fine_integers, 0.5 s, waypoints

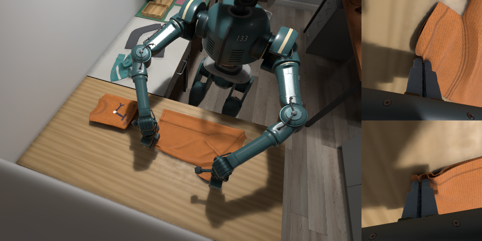R 573 -125 799, 0 1 -100, -98 -21 0, 3. L 575 230 814, -2 2 -100, -98 -22 2, 2. Base. Camera 816 183 1673, -43 -25 -87, -52 86 1
57252,-12523,79923,-24340,19753,32,287,57456,22950,81362,24486,-19656,-475,212,0,0,0

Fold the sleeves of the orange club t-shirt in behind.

56973,-12534,81064,-24337,19761,43,312,56269,22624,84409,24486,-19639,-476,0,-4,0,0
